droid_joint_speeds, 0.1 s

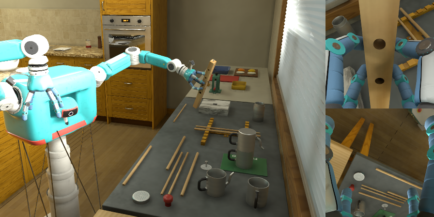R joints 139 81 -112 96 -53 98 126, 408 -348 320, 0 0 -100, 0 100 0, 126, tips 0 -73 123, 72 0 123, 0 72 123, -72 0 123. L joints 46 105 -51 91 -79 15 -55, 567 602 224, 92 0 -40, 20 -87 45, 41, tips 0 27 122, 28 0 122, 0 -28 122, -27 0 122. Torso joints 400. Base. Camera 1250 -957 664, -49 80 -33, 85 52 0

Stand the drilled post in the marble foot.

[0.00, 0.00, 0.00, 0.00, 0.00, 0.00, 0.00, 0.00, 0.000, 0.000, 0.000, 0.000, 0.000, 0.000, 0.000, 0.000, 0.000, 0.000, 0.000, 0.000, -0.88, -0.09, 0.76, -0.57, 2.18, -0.30, -2.00, 0.79, 0.000, 0.000, 0.000, 0.000, 0.000, 0.000, 0.000, 0.000, 0.000, 0.000, 0.000, 0.000, 0.000, 0.000, 0.000, 0.00]
